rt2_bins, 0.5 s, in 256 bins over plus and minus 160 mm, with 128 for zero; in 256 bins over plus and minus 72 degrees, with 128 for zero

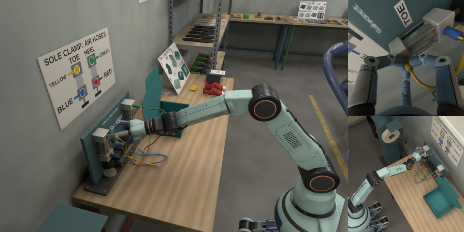R 762 147 237, 90 40 -19, -44 79 -42, 10, tips 0 -11 131, 13 9 131, -11 7 132. Base. Camera 311 755 810, 24 -80 -55, -96 -29 1

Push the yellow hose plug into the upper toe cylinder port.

0 119 128 128 128 128 128 212 128 107 137 149 140 142 105 141 142 128 128 128
